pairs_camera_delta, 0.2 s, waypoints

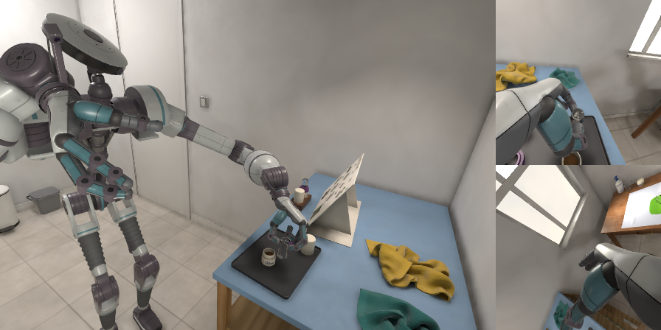R -182 -22 420, 92 33 23, -9 73 -68, 119, tips 21 -14 152, 30 130 154, 6 130 155. L 115 268 807, -35 91 -23, -87 -22 44, 12, tips 25 -35 133, 26 -79 135, 9 -56 79. Camera 640, 5 -93 -37

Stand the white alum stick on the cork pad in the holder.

R: position x=+0 y=+0 z=+0 | L: position x=-21 y=-4 z=+21 grip=-12 thumb thumb_x=+0 thumb_y=-2 thumb_z=-2 index index_x=+1 index_y=+6 index_z=-2 middle middle_x=+0 middle_y=+0 middle_z=+0
